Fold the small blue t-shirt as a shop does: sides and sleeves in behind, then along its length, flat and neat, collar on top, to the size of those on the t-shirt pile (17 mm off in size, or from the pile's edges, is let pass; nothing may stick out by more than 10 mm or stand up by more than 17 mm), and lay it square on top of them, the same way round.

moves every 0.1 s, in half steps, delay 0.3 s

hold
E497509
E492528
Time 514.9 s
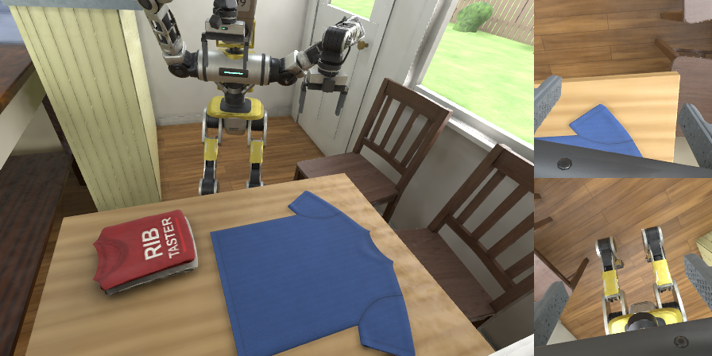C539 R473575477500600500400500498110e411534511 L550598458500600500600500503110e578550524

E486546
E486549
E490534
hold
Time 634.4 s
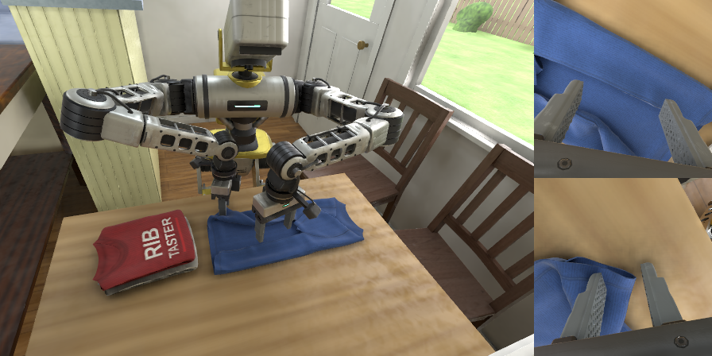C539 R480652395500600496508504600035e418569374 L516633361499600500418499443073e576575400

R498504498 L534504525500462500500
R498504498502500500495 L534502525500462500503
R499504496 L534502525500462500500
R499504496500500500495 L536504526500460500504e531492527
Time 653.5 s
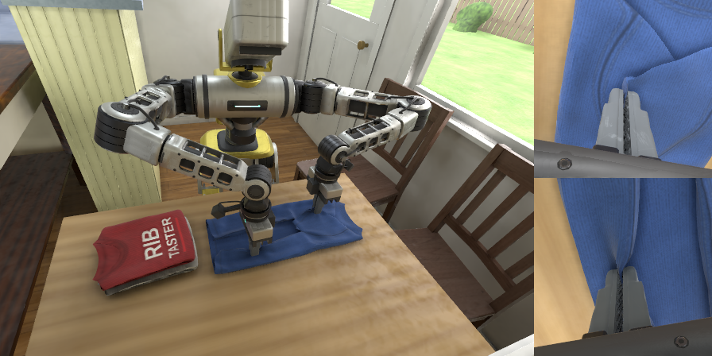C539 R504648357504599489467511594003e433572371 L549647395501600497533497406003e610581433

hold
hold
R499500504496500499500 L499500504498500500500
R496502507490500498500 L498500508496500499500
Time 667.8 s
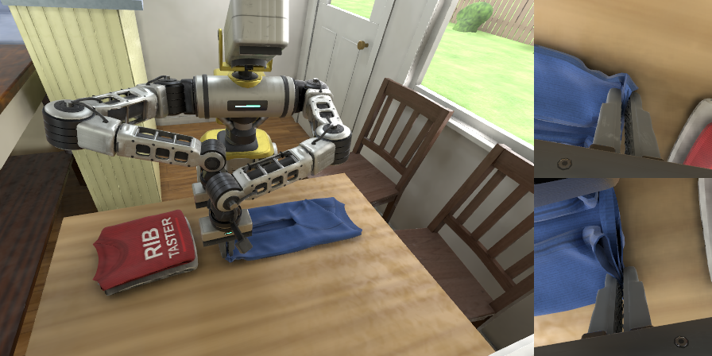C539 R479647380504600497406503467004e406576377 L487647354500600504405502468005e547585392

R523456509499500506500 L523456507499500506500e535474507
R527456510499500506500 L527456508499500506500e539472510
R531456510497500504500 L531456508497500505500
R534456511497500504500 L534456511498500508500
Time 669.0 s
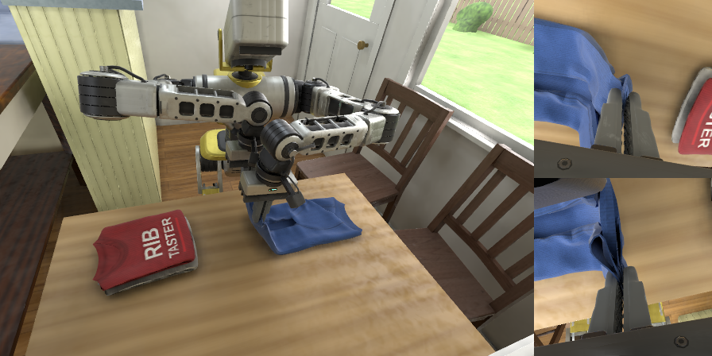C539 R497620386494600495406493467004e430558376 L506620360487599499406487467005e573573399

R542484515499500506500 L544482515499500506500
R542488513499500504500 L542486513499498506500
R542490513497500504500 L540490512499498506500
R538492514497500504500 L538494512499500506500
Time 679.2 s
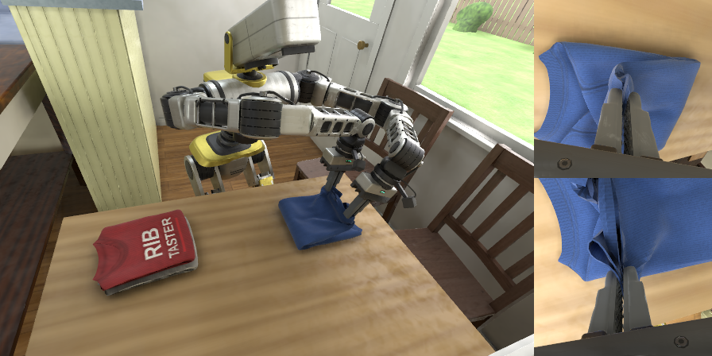C539 R559636407486599492406484468004e502567381 L567636380458590489415457469004e608593455

R508524503 L508524503499500504500
R503514502 L504514501
hold
hold
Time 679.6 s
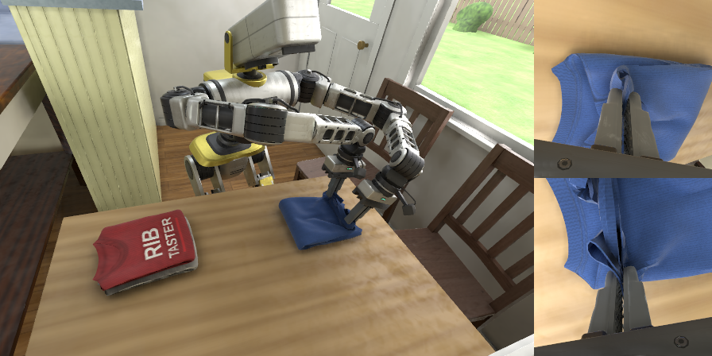C539 R561642407486599492406484468004e505570382 L569642381455589488417454469004e609596458

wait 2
R500504500501500498500 L500504500499500497500
R500510500502500494500 L502508501502500494500
R500512500503500492500 L503512502503500492500
R500510500502500494510 L504510501504500491510
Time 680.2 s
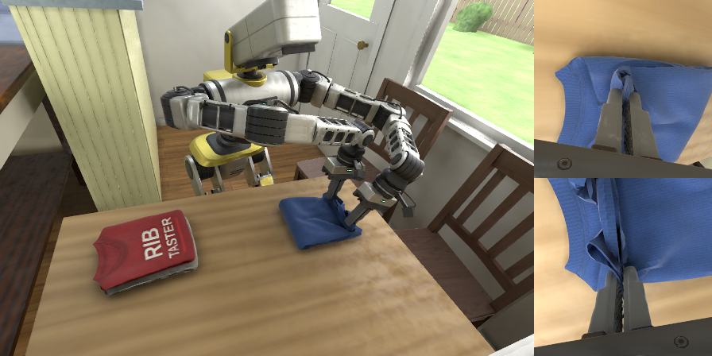C539 R562643407486599492406484468004e506572383 L570643381455589488417454469004e609597458

R502508501502498494505 L502508501504500491504
R502506501503498492506 L502504501505500489500
R504504501504500491500 L504504501503502488506
R503504502504500491507 L504502501503502488513
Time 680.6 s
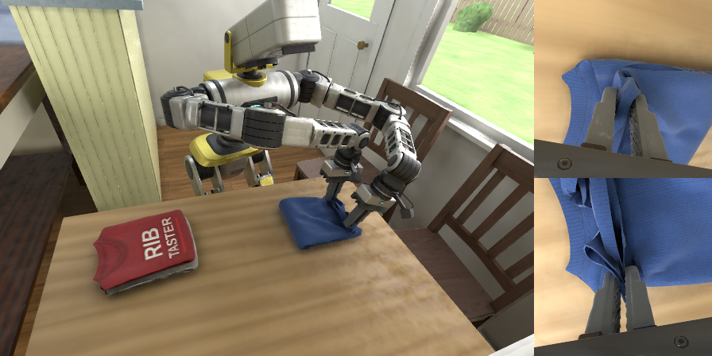C539 R562646408491599493406490468014e504572381 L571646381461591490414460468014e608597457

R503504502504500491500 L503504502503500488500
R504504501503500492500 L503504502505500489500
R511502502502500494500 L512502503504500491500
R517502507502500494500 L518500505
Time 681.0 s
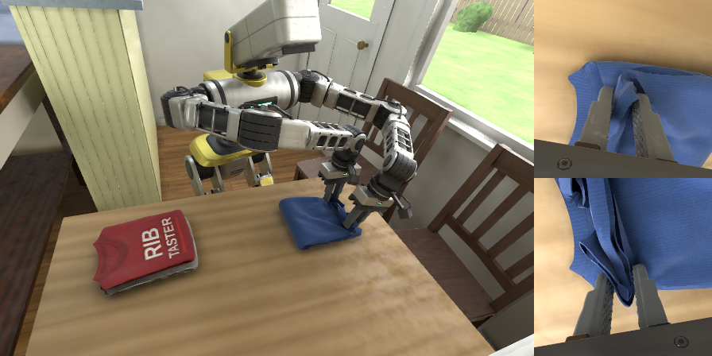C539 R562647408498600496406497467020e502572378 L571646381469595493411468468020e607595455

R521502509 L521502509501500496500
R522502507502500497500 L521502509502500497500
R522502507503500495500 L522502507502500497500
R522502507502500494500 L522502507501500496500
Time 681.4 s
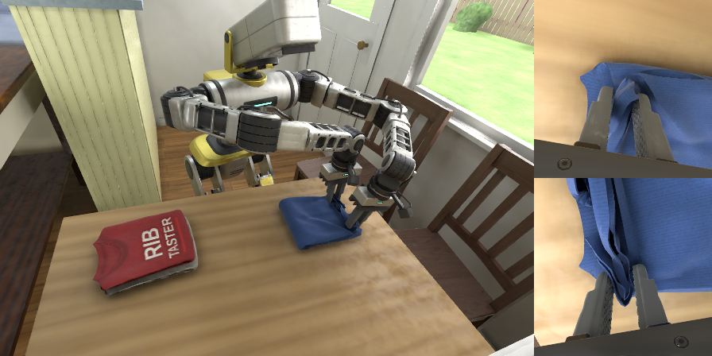C539 R565647409503600497406502467020e502573377 L574647382474597495409474467020e607594455

R522502507501500496500 L522502507502500494500
R522502507501500496500 L522502507503500495500e502492504
R522502507501500496500 L522502507502500497500e502492504
R521502509502500494500 L521500509501500496500e504490508
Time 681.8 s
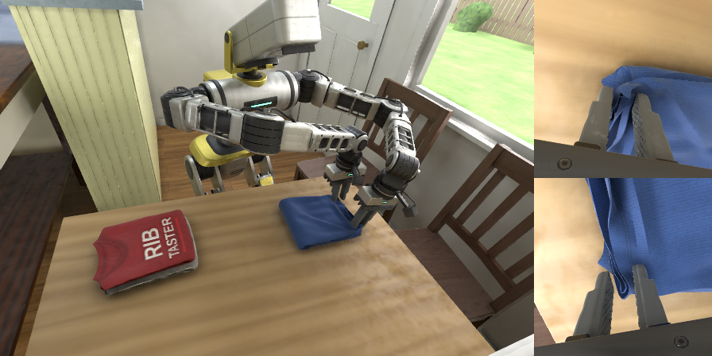C539 R570648410506600498406505467020e504575379 L579647384478597495408477467020e608594456

R521502509 L521500509501500496500e504492508
R520498506502500497500 L520500506502500497500e502498504
R512480503 L512482503
R503466502 L504466501
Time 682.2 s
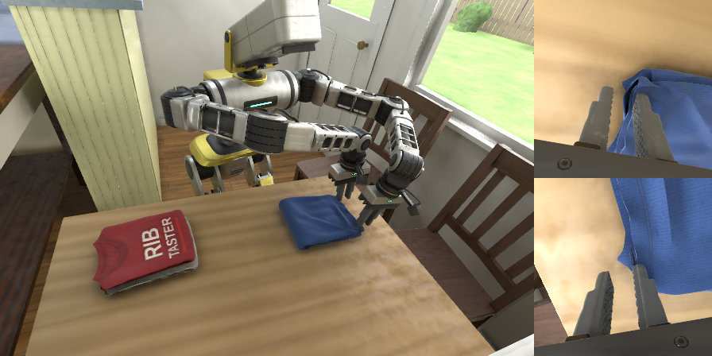C539 R574648412510600499406509467020e506576381 L583648386481598497408481467020e609592458

R500456500 L500456500
R500454500 L500456500
R500456500 L500458500
R500458500 L500460500
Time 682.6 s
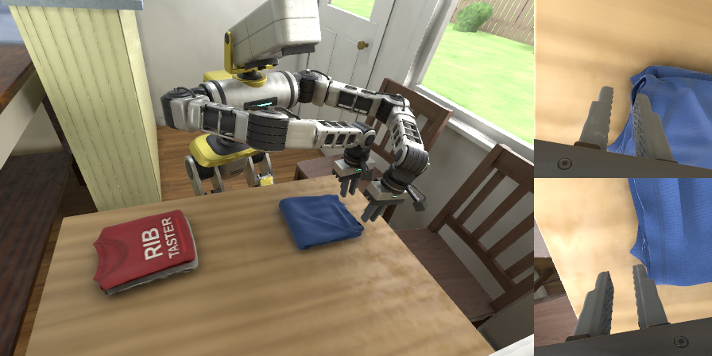C539 R576643413511599500406510467020e507575383 L585643386482598498407482467020e609591458

R500474500 L500476500
hold
hold
R484498492502510501497e488486490 L500500500
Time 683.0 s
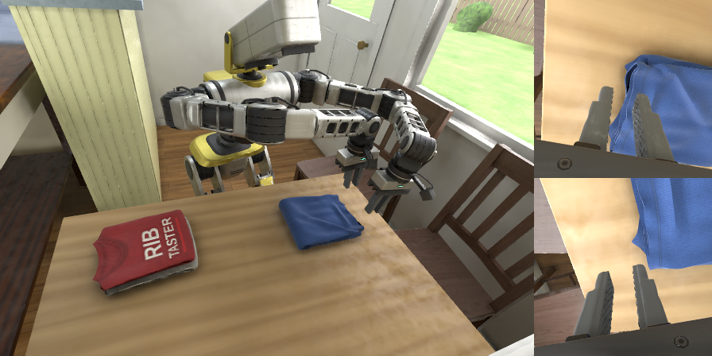C539 R576634413511599500406510467020e506571383 L585634386482598498407482467020e609587458

R466498482502522504500
R459496478501528506500
R460496481501528506500
R459496483501526506500
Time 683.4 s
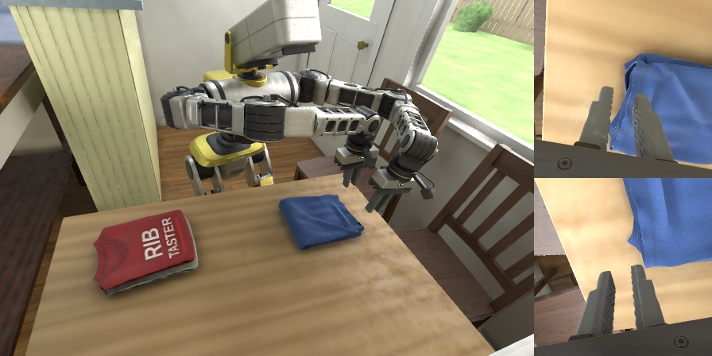C539 R574633411510599500404510472017e504569382 L585634386482598498407482467020e609587458

R457496481501526506496
R460496481501528506500
R460496481501528506500
R460498481501526506500
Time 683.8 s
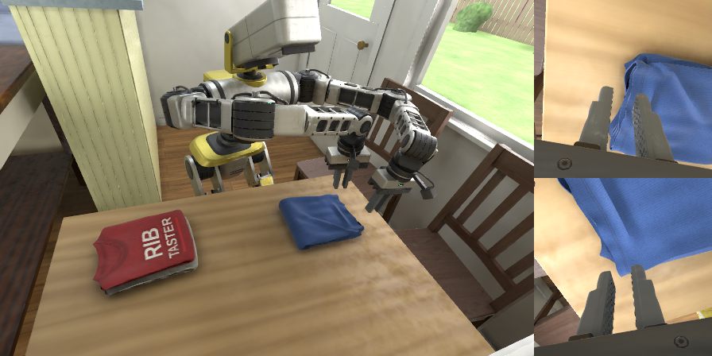C539 R565633407506600499400506492013e499565377 L585634386482598498407482467020e609587458

R460496481502526504497
R460496481502528504500
R460496481501528506500
R467502481499528504500
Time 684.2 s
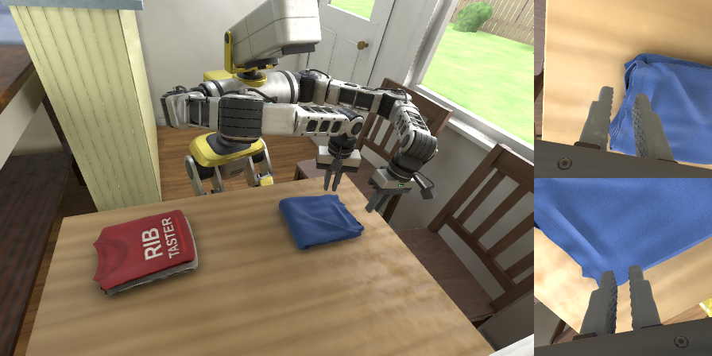C539 R556632403503600499401503513010e493563373 L585634386482598498407482467020e609587458

R474506481501530503500
R477508480500532500500
R477508480500532500503
R477508480500532500500e477490492
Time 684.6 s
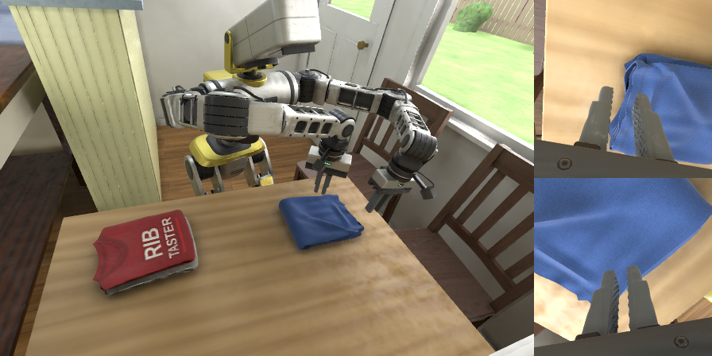C539 R549632399500600500406500534010e486561369 L585634386482598498407482467020e609587458

R477510480500532500494e477490492
R475510479500530500500e477492492
R475508479500532500500
R477508480500532500500
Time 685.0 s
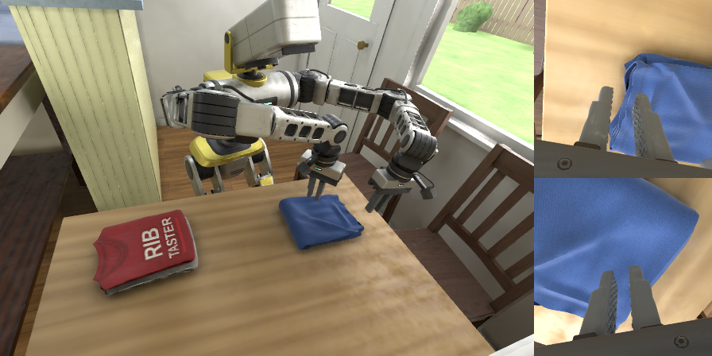C539 R544634395500600500417500555012e481559367 L585634386482598498407482467020e609587458

R477508480500532500500
R477508480500532500500
R477508480500532500495
R477508480500530500500
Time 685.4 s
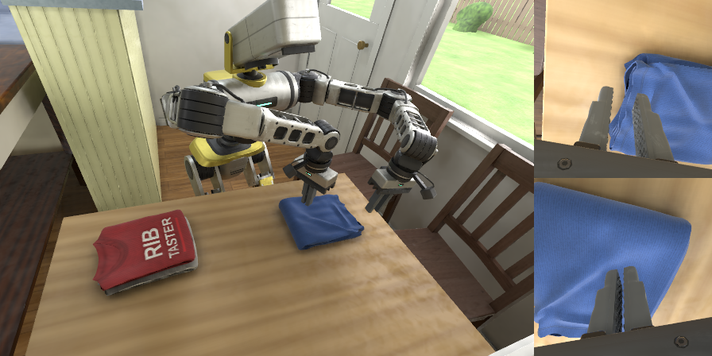C539 R539636390500600500432500574004e476558365 L585634386482598498407482467020e609587458

R477510480500530500500
R475510479500532500500
R479510481500530500500
R486512488500518500500
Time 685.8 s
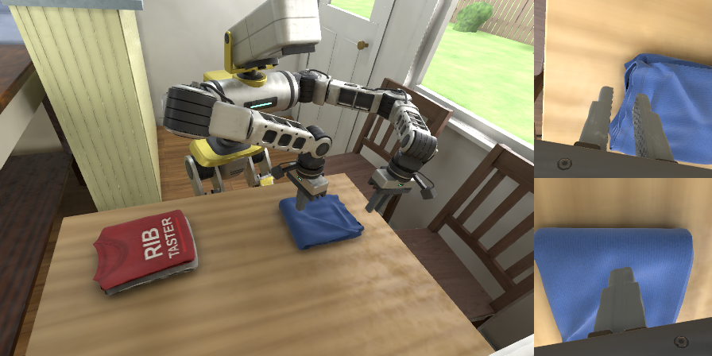C539 R534637386500600500451500587000e471557363 L585634386482598498407482467020e609587458

R495518497
R498522499
R500520500
R502512501
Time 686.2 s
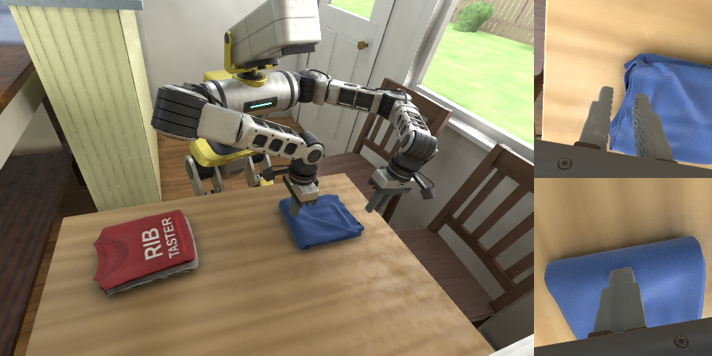C539 R530640383501600500467500594000e467557361 L585634386482598498407482467020e609587458

hold
hold
hold
R500508500
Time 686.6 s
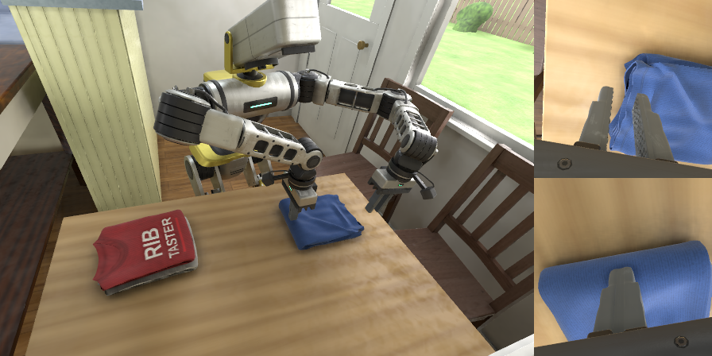C539 R530643383500600500467500594000e468559361 L585634386482598498407482467020e609587458

R500516500
R500522500
R500522500e509504501
R500520500
R500518500500500500510
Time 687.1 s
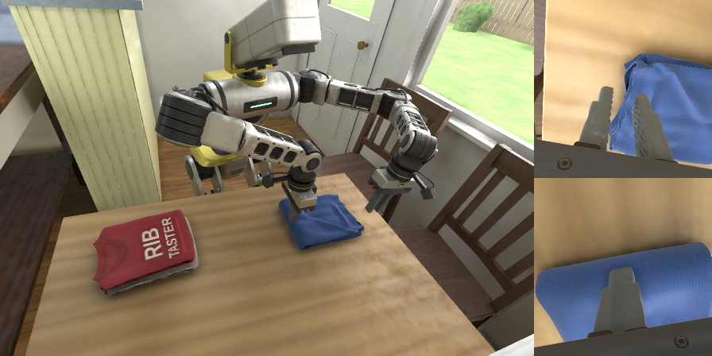C539 R530646383500600500467500594000e468560361 L585634386482598498407482467020e609587458

hold
R498504499
R500502500500500500497
R500502500
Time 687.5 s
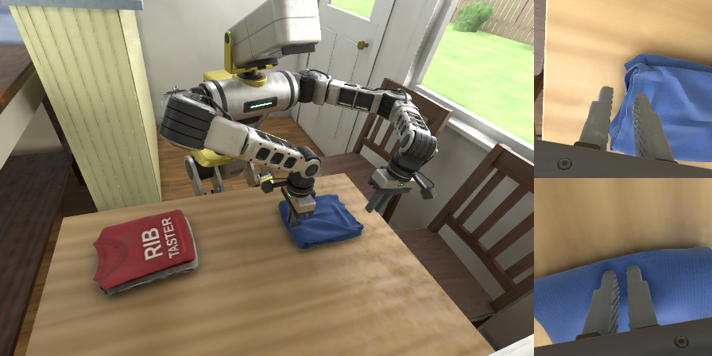C539 R530650383500600500467500594010e470561361 L585634386482598498407482467020e609587458

hold
R500500500500500500506
hold
hold
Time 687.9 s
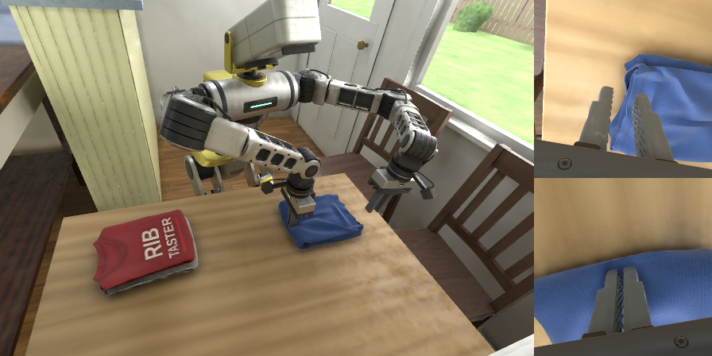C539 R530650383500600500467500594004e470562361 L585634386482598498407482467020e609587458

hold
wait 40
R500500500500500500509
hold
R500500500500500500509
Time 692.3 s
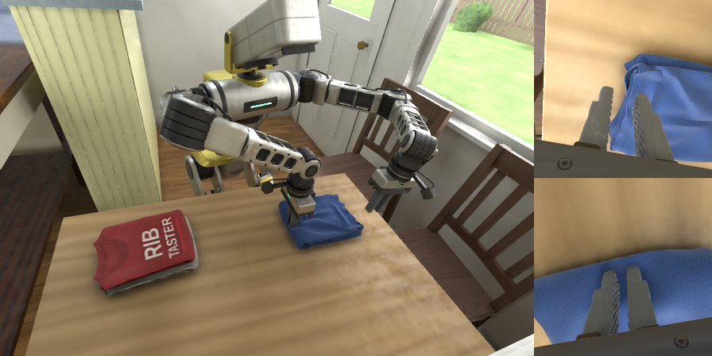C539 R530650383500600500467500594009e470562361 L585634386482598498407482467020e609587458

hold
R500502500500502500510
hold
R498502499500500500509
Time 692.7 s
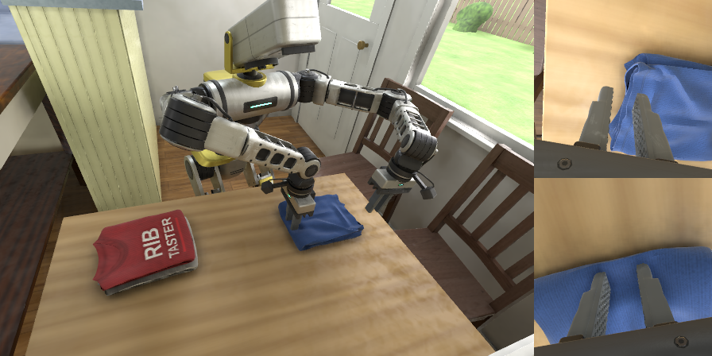C539 R530650383500600500467500594027e470562361 L585634386482598498407482467020e609587458

hold
R500502500499500502510
hold
R500502500500500500509
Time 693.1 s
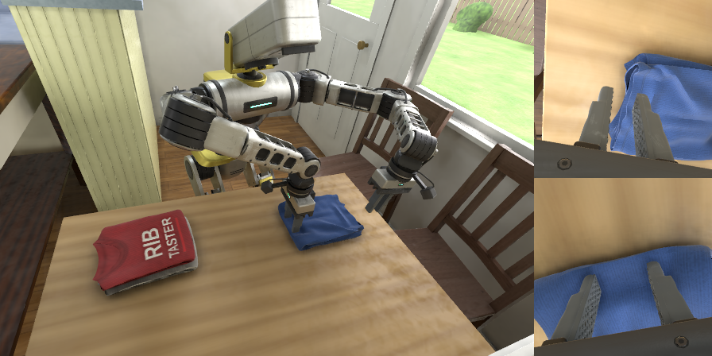C539 R530650383501600500467500595045e470562361 L585634386482598498407482467020e609587458

hold
R500502500500500500510
hold
R501502498502500501509
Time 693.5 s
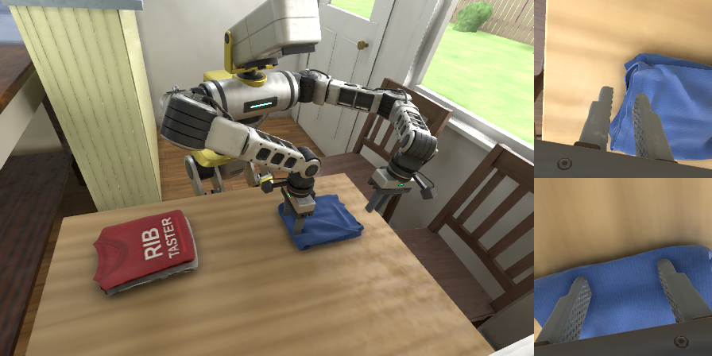C539 R530650383500600500467500595064e470561361 L585634386482598498407482467020e609587458

hold
R500502500500500500510
hold
R500502500500500500509
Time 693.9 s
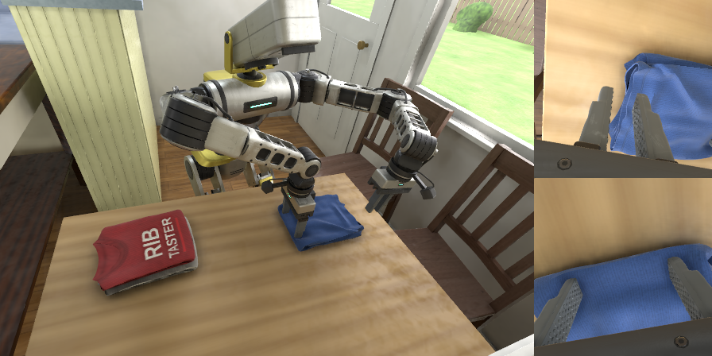C539 R530650383500600500468500595082e470562361 L585634386482598498407482467020e609587458

hold
R499502502500498500510
hold
R500502500500500500500
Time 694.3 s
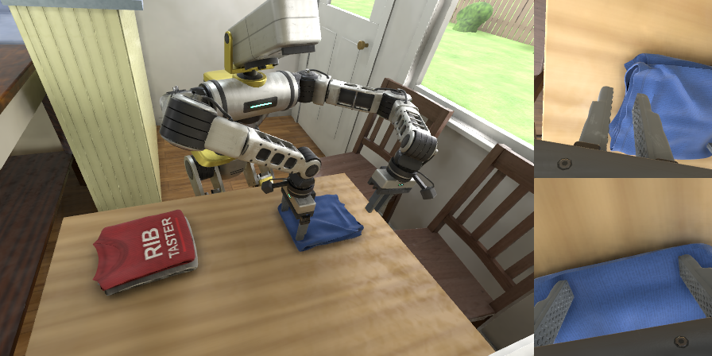C539 R530650383500600500468500595100e470562361 L585634386482598498407482467020e609587458

hold
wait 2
R499488502
R499474502
R500466500
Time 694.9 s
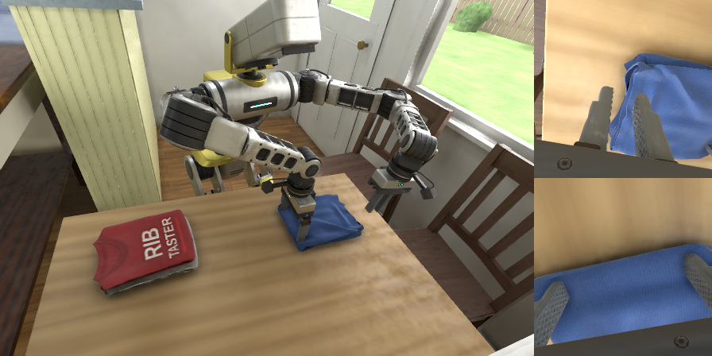C539 R530650383500600500467500595110e470562361 L585634386482598498407482467020e609587458

R501464498
R502466501
R502468501500498500493
R511476509500486500500
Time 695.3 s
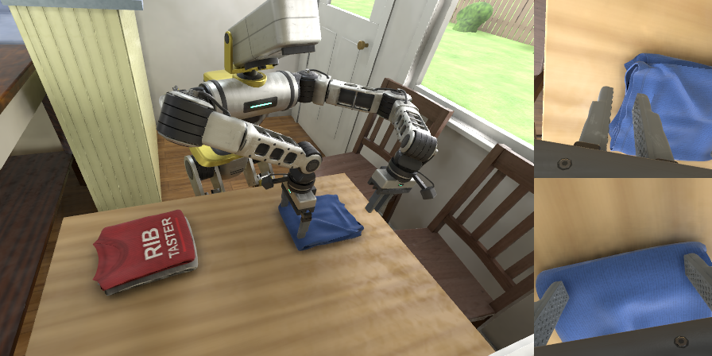C539 R530645383500600500467500594110e468559361 L585634386482598498407482467020e609587458

R520484518500472500492
R525490524500466500500 L500500500
R525492524500464500493
R523492523500464500500
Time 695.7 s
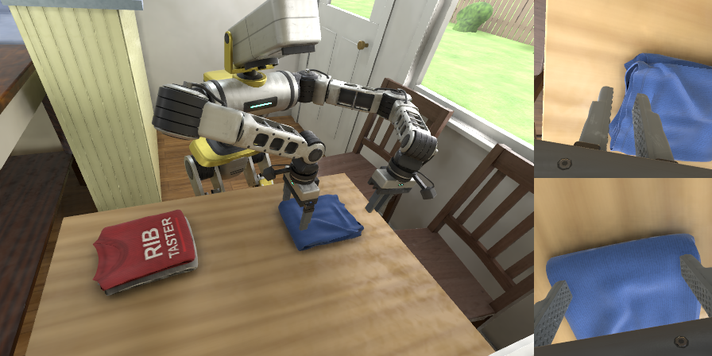C539 R531638384500600500463500593103e467557362 L585634386482598498407482467020e609587458

R523492523500466500493
R526490522500466500500e526498512
R525490521500466500494
R523490523500466500500
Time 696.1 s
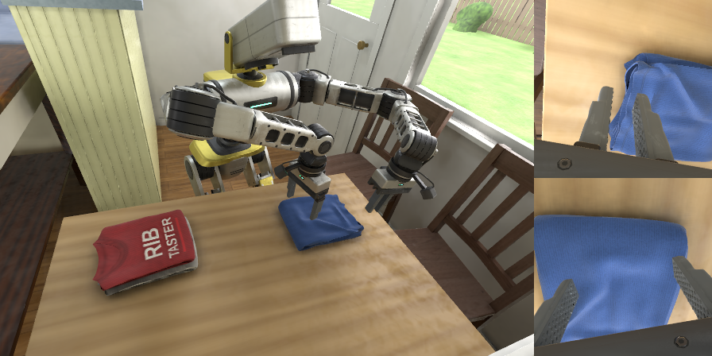C539 R536636389500600500440500580090e473558363 L585634386482598498407482467020e609587458

R523490523500466500493
R526490522500464500500
R525492521500466500500
R513496513500480500500
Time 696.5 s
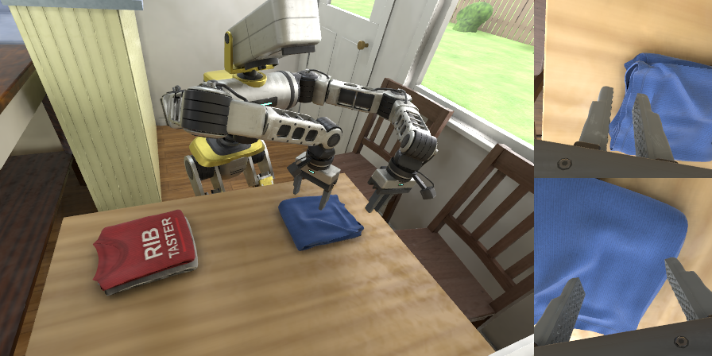C539 R541634393500600500422500562077e478558366 L585634386482598498407482467020e609587458

R504498505
hold
hold
R509502504500488500497 L497502498500500500503
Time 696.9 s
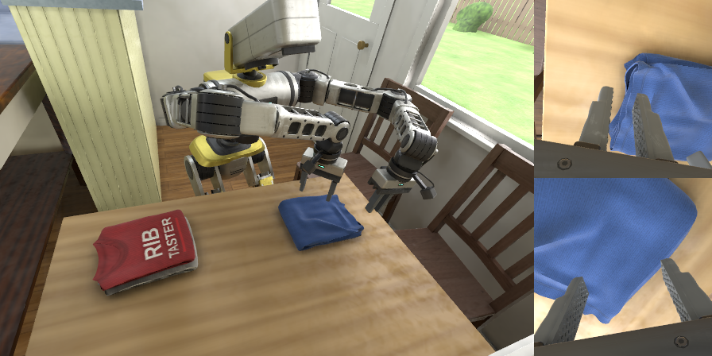C539 R546633397500600500410500544070e483559368 L585634386482598498407482467020e609587458

R519502510499476502494 L495504497499500497507
R523502515499470502500 L492506497
R523502515499470502497 L492506497500500500504
R523502513499470502500 L492506497
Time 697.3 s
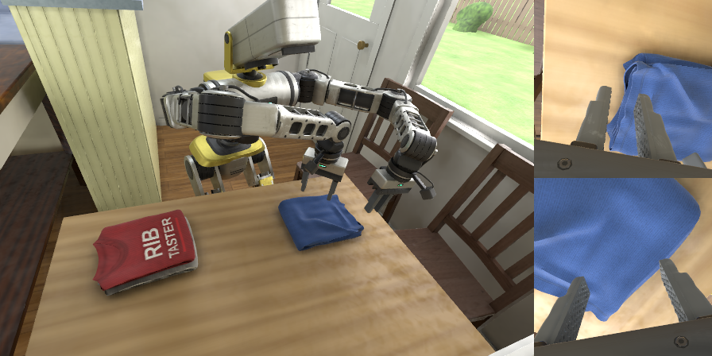C539 R547633398500600500408500538064e484560368 L585634386482598498407482467027e609587458

R524502514499470502497 L493506496500500500503
R522502514499470502500 L493506496
R522502514499470502497 L492506497500500500504
R524500514499470502500 L492506497
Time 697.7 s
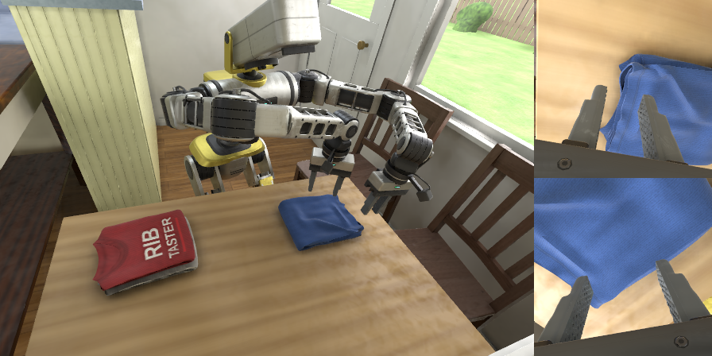C539 R552633401498600499401499516058e489562371 L583635385483598498407483467034e609587457

R524502514498472503497 L492506497500500500503
R523502513498472503500 L493506496
R523502513499470502497 L493506496500500500504
R523502513499470502500 L492506497
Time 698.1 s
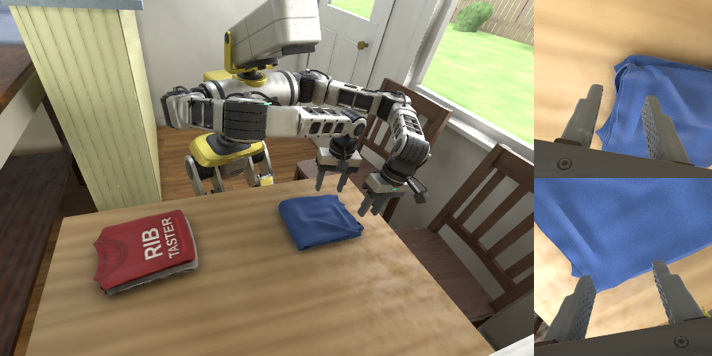C539 R557633404497600497400497494052e495565374 L582637385483598498407483467041e608588456

R523504515499472502500 L494506498500500500504
R523510513499482502500 L494506498
R522516507498494503500 L493506496
R519520503498500503500 L495508497
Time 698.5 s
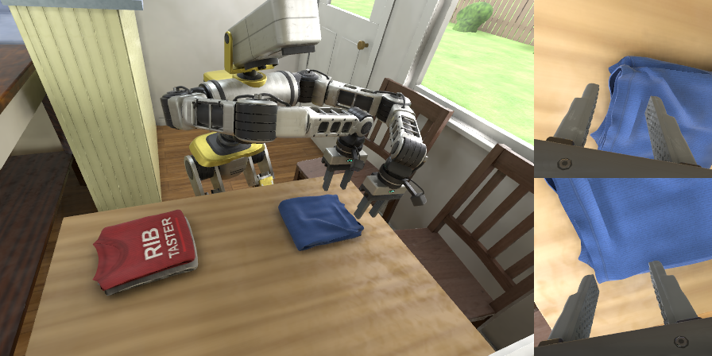C539 R562634407496600495404495472049e500567378 L580638384483598498407483467049e608588455

R520520506499500504500 L498508499
R519522508499500504500 L500508500
R517520507498502503500 L500508500
R511512502
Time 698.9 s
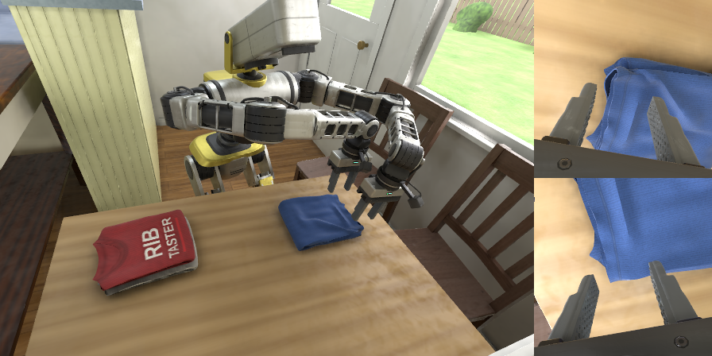C539 R567637409494600494406492467049e505570382 L579639383483598498407483467049e607589454

R504504501
hold
hold
R500508500 L500508500
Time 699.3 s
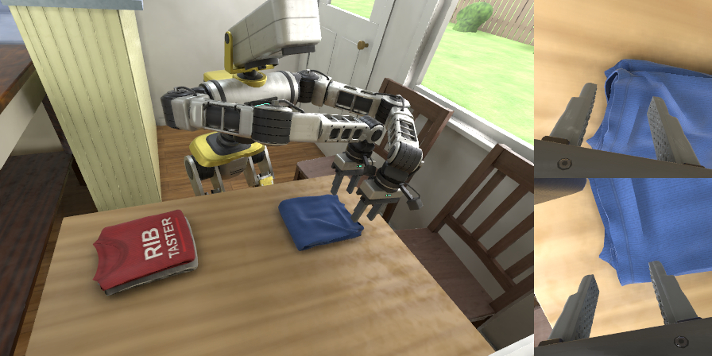C539 R570641410491599493406490468049e509573387 L579641383483599498407483467049e607590454

R500516500 L500516500
R500520500 L499520502e500504500
R500520500 L499520502e500504500
R500522500 L500520500e500504500
R500522500 L500520500
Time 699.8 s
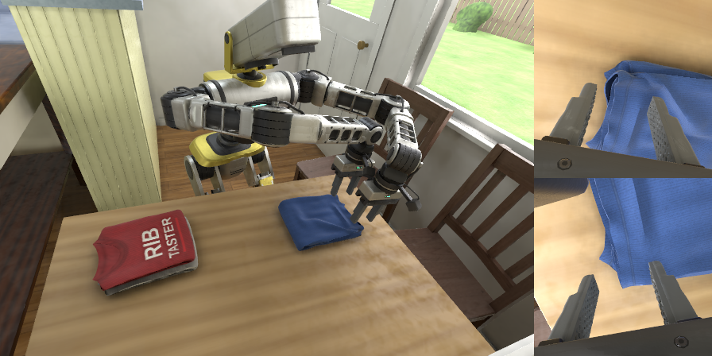C539 R570642410492599493406490468049e509574387 L579642383483598498407483467049e607591454

R501520498 L499518502
R498518499 L497518501
R498516499 L500518500
R500514500 L500514500
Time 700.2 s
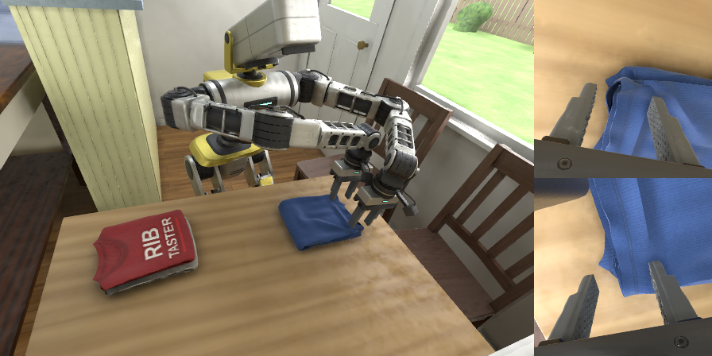C539 R570647410492599493406490468049e509576386 L579647383483598498407483467049e607591454

R502514501 L500512500
R500512500 L500512500
R500508500
R500506500500500500495 L500508500500500500495
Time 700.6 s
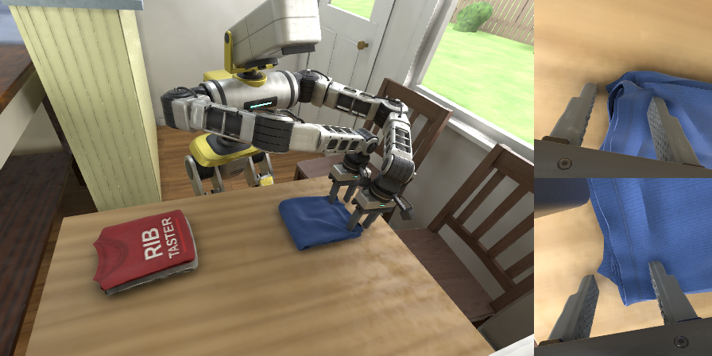C539 R570650409492599493406490468049e510578386 L579650384483598498407483467049e607593454

R498506499 L498508499
R497506498500500500490 L496506499501502503492
R497506498 L494506498
R497506498501500498497 L492504497502500501494
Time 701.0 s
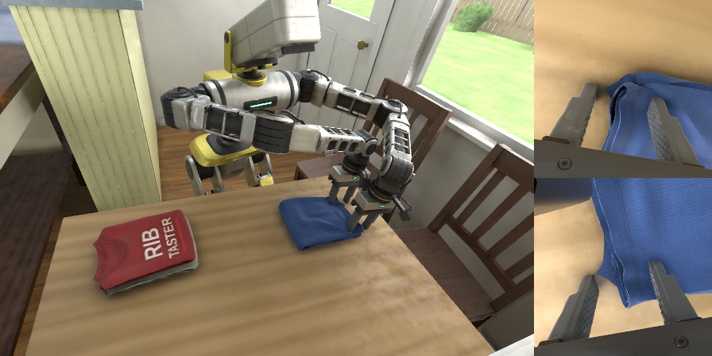C539 R570651410491599493406489468047e510579387 L579651384483599497407484467048e607594454

R495504497 L491504496
R495504497500500500495 L494504498500500500496
R495506497e498496499 L496504499
R495506497500500500495e497492498 L496504499500500500495
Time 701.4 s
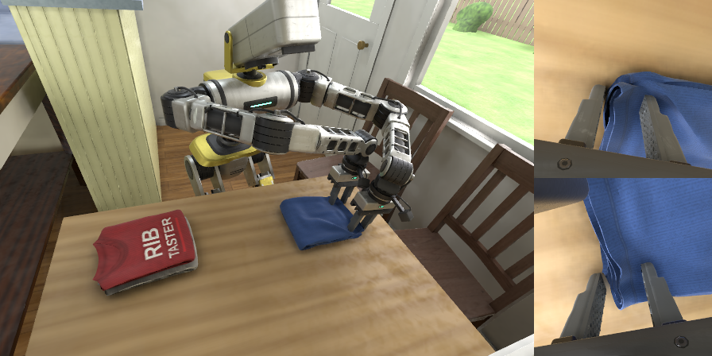C539 R569651409491599493406489468035e510579386 L578651383483598498407483467034e607594454

R493504496 L494502498
R495504497501500498495 L497504498500500500495
R494504498 L496504499
R494506498500500500495 L496504499502500501494
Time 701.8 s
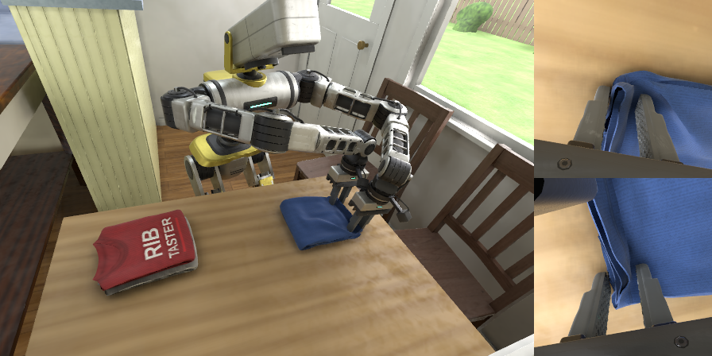C539 R568651409491599493406489468026e509577386 L577651383483598497407483467026e607594453

R495506497 L494504498
R495504497500500500495 L495504497500500500495
R492504497 L494504498
R494504498500500500497 L496506499501500498496
